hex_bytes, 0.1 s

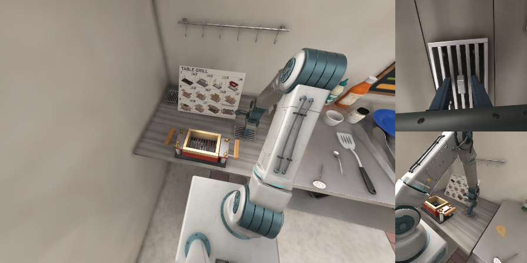R 306 690 483, 0 100 0, 24 0 97, 32. Base. Camera 719, 0 82 57, 100 0 0

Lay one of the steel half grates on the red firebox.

7F8803803800800800FFF800800800
